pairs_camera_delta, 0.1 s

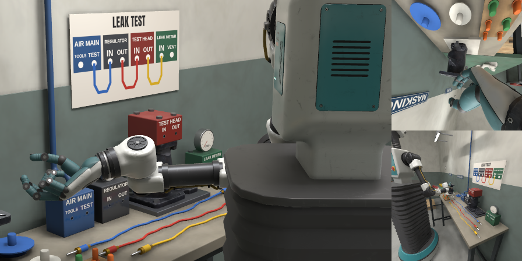R -336 79 1312, -91 -37 -18, -33 91 -24, 32, tips 15 23 124, 24 70 126, 6 71 125, -10 40 66, -22 39 60. Base. Camera 1411, 1 -97 -22

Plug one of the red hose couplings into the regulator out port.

position x=+7 y=+6 z=+21 rotation rx=-16.7 ry=+9.4 rz=+0.5 grip=+1 thumb thumb_x=+0 thumb_y=+0 thumb_z=+0 index index_x=+0 index_y=+0 index_z=+0 middle middle_x=+0 middle_y=+0 middle_z=+0 ring ring_x=+0 ring_y=+0 ring_z=+0 little little_x=+0 little_y=+0 little_z=+0 | base forward=+0 left=+0 turn_left=+0.0
